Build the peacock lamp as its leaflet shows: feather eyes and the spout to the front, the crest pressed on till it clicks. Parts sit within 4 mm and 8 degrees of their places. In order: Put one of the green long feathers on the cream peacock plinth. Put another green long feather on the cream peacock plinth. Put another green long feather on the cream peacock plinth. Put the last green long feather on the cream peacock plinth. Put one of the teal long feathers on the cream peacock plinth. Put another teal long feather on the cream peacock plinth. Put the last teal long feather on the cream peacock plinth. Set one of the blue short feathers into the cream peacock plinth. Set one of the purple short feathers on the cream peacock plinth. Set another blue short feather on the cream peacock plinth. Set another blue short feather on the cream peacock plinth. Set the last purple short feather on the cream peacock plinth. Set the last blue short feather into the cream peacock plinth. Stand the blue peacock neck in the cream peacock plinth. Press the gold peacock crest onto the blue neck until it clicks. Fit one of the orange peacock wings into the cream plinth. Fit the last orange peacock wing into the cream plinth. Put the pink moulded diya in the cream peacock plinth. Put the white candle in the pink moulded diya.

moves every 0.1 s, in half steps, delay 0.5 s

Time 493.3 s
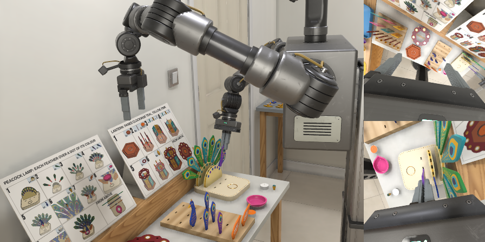C517 R537667672477592469419500558004e603567700 L457587550500600500527500596110e490515498

hold
hold
hold
hold
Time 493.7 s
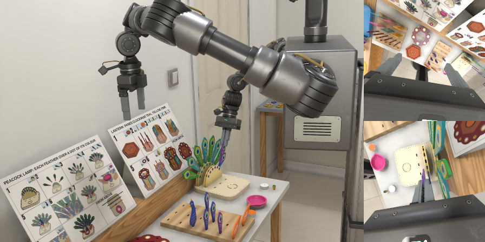C517 R537667677476591467419500559004e605567700 L457587550500600500527500596110e490515498

R486504504
R477510508e466502501
R476516505
R485516500
R493514494
R496512493
hold
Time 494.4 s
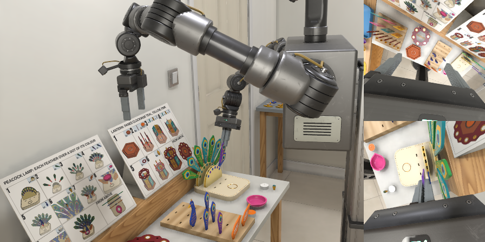C517 R536668677476591467419500559004e602567700 L457587550500600500527500596110e490515498

hold
hold
hold
R504494499
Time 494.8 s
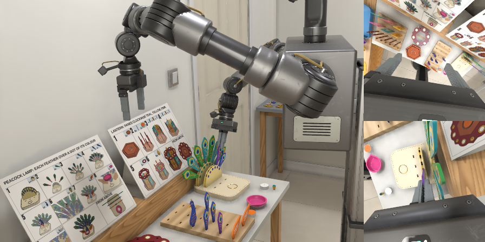C517 R533671677476591467419500559004e599568700 L457587550500600500527500596110e490515498

R512484503
R521480500
R524482495
R519490493
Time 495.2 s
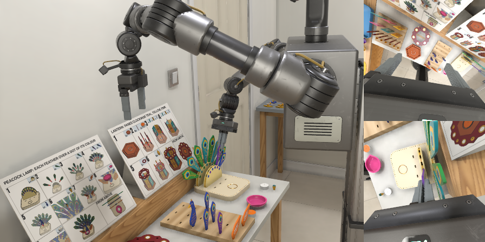C517 R533671677475591468419499559004e599568700 L458587550500600500527500596110e490515498

hold
hold
R498500499
hold
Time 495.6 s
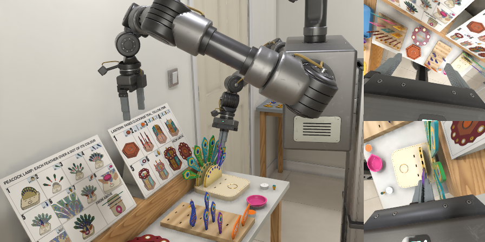C517 R535668677476591467419500559004e603567700 L457588550500600500527500596110e490515498

hold
hold
hold
hold
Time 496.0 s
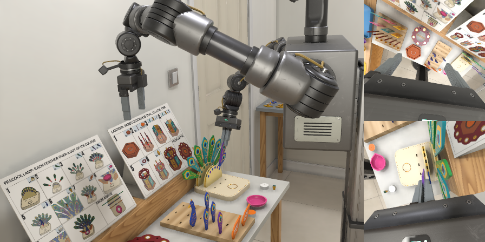C517 R537667676476591467419500559004e604567700 L457587550500600500527500596110e490515498

R488506505
R479512508
R478516504500498500500
R486516498
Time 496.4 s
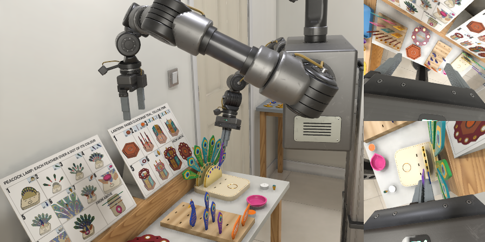C517 R537667676476591467419500559004e604567700 L457587550500600500527500596110e490515498

R493514494
R497512495
hold
R499502498
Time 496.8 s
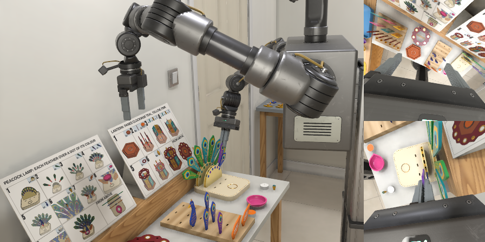C517 R534669677476591467419500559004e601568700 L457587550500600500527500596110e490515498

hold
hold
R497508495
R496514493
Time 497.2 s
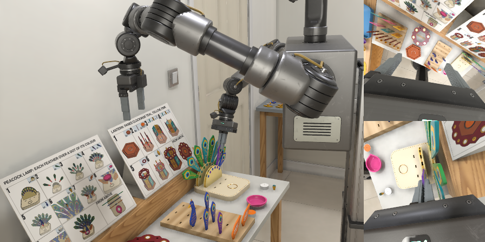C517 R533671677476591467419500558004e599569700 L457587550500600500527500596110e490515498

R495518490
R496514493500500500516
R497508495
hold
